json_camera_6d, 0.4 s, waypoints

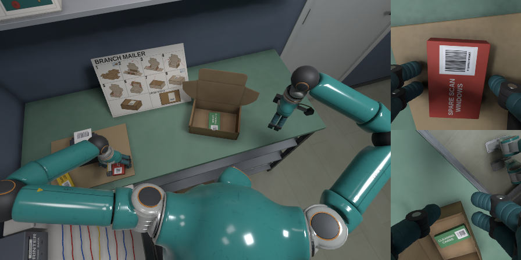R 306 -36 805, -1 46 89, -44 79 -42, 31, tips 0 -24 145, 12 23 147, -12 24 147. L -349 161 960, -1 46 89, -99 12 -8, 67, tips 0 42 145, 12 -42 147, -12 -41 146. Base. Camera 959, 1 -46 -89
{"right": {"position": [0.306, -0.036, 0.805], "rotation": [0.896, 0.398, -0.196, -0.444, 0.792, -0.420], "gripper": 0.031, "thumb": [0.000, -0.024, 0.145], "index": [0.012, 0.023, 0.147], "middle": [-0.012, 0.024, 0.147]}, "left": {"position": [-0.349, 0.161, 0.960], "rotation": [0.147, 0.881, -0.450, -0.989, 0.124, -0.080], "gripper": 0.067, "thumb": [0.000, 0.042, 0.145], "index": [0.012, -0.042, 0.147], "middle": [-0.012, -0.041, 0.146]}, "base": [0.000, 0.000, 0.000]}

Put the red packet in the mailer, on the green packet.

{"right": {"position": [0.306, -0.037, 0.805], "rotation": [0.896, 0.398, -0.197, -0.444, 0.792, -0.420], "gripper": 0.031, "thumb": [0.000, -0.024, 0.146], "index": [0.012, 0.024, 0.147], "middle": [-0.012, 0.024, 0.147]}, "left": {"position": [-0.349, 0.161, 0.960], "rotation": [0.147, 0.881, -0.450, -0.989, 0.124, -0.080], "gripper": 0.051, "thumb": [0.000, 0.034, 0.145], "index": [0.012, -0.033, 0.147], "middle": [-0.012, -0.033, 0.146]}, "base": [0.000, 0.000, 0.000]}
